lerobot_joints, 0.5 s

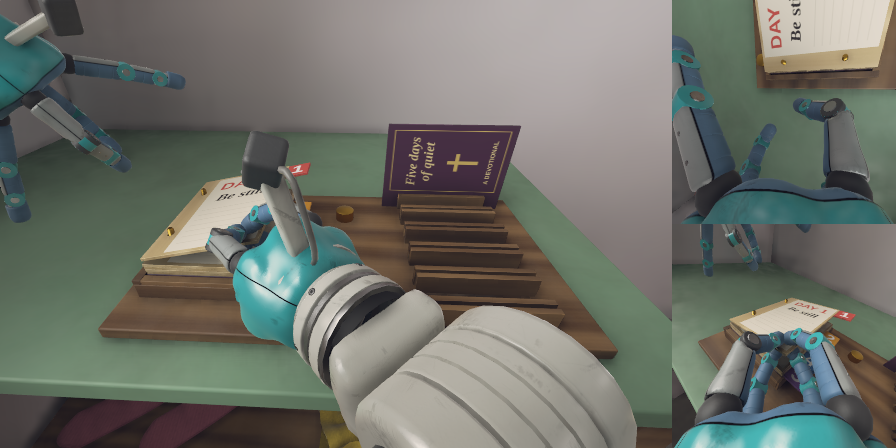R joints 3 -4 -50 108 -6 -31 128, 367 135 72, 65 74 -17, 56 -62 -55, 1, tips 0 -7 122, 7 0 122, 0 8 122, -7 0 122. L joints 58 90 -67 130 -107 46 -70, 425 301 112, 41 -30 -86, -64 -77 -3, 31, tips 0 23 123, 96 0 108, 0 -22 123, -96 0 108. Torso joints 402. Base. Head 12 34. Camera 164 18 233, 82 17 -55, 20 -98 0
{"right_j1.pos": 3.2, "right_j2.pos": -3.9, "right_j3.pos": -50.4, "right_j4.pos": 108.1, "right_j5.pos": -6.4, "right_j6.pos": -31.4, "right_j7.pos": 128.3, "right_grip.pos": 1, "right_thumb_x.pos": 0.0, "right_thumb_y.pos": -7.3, "right_thumb_z.pos": 122.2, "right_index_x.pos": 7.5, "right_index_y.pos": 0.0, "right_index_z.pos": 122.3, "right_middle_x.pos": 0.0, "right_middle_y.pos": 7.6, "right_middle_z.pos": 122.4, "right_ring_x.pos": -7.5, "right_ring_y.pos": 0.0, "right_ring_z.pos": 121.8, "left_j1.pos": 57.5, "left_j2.pos": 89.9, "left_j3.pos": -67.1, "left_j4.pos": 129.6, "left_j5.pos": -106.6, "left_j6.pos": 45.5, "left_j7.pos": -69.7, "left_grip.pos": 25, "left_thumb_x.pos": 0.0, "left_thumb_y.pos": 22.7, "left_thumb_z.pos": 123.3, "left_index_x.pos": 96.3, "left_index_y.pos": 0.0, "left_index_z.pos": 108.3, "left_middle_x.pos": 0.0, "left_middle_y.pos": -22.1, "left_middle_z.pos": 122.8, "left_ring_x.pos": -96.3, "left_ring_y.pos": 0.0, "left_ring_z.pos": 108.3, "t1.pos": 402.2, "forward.pos": 0.0, "left.pos": 0.0, "turn_left.pos": 0.0, "pan.pos": 11.5, "tilt.pos": 33.5}

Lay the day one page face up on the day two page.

{"right_j1.pos": 3.3, "right_j2.pos": -3.8, "right_j3.pos": -50.4, "right_j4.pos": 108.7, "right_j5.pos": -6.3, "right_j6.pos": -32.0, "right_j7.pos": 128.2, "right_grip.pos": 5, "right_thumb_x.pos": 0.0, "right_thumb_y.pos": -10.3, "right_thumb_z.pos": 122.7, "right_index_x.pos": 10.4, "right_index_y.pos": 0.0, "right_index_z.pos": 122.7, "right_middle_x.pos": 0.0, "right_middle_y.pos": 11.3, "right_middle_z.pos": 123.0, "right_ring_x.pos": -10.4, "right_ring_y.pos": 0.0, "right_ring_z.pos": 122.3, "left_j1.pos": 57.5, "left_j2.pos": 89.9, "left_j3.pos": -67.1, "left_j4.pos": 129.6, "left_j5.pos": -106.6, "left_j6.pos": 45.5, "left_j7.pos": -69.7, "left_grip.pos": 25, "left_thumb_x.pos": 0.0, "left_thumb_y.pos": 22.6, "left_thumb_z.pos": 123.2, "left_index_x.pos": 97.4, "left_index_y.pos": 0.0, "left_index_z.pos": 108.2, "left_middle_x.pos": 0.0, "left_middle_y.pos": -22.4, "left_middle_z.pos": 122.9, "left_ring_x.pos": -97.4, "left_ring_y.pos": 0.0, "left_ring_z.pos": 108.2, "t1.pos": 402.2, "forward.pos": 0.0, "left.pos": 0.0, "turn_left.pos": 0.0, "pan.pos": 11.5, "tilt.pos": 33.5}
